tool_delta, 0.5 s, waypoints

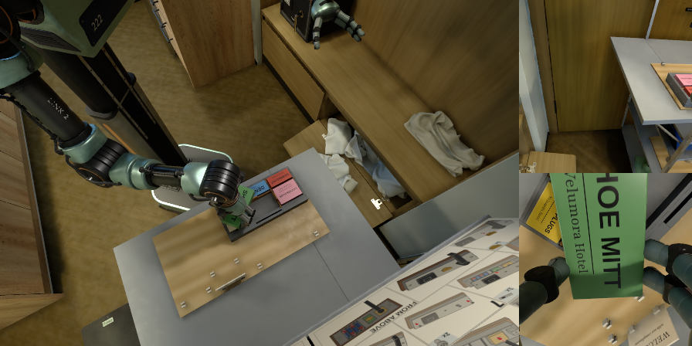R -100 719 188, -2 100 -3, 93 0 -37, 52, tips 0 -35 145, 12 34 147, -12 34 147. L 226 573 703, 31 20 -93, -94 -6 -33, 126, tips 0 75 145, 12 -74 147, -12 -74 147. Base. Camera 830, -3 91 40, 100 4 0

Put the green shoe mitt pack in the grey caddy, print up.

R532530509502499574485t500514498i500489498m500489498 L500500500500500500500 B500500500
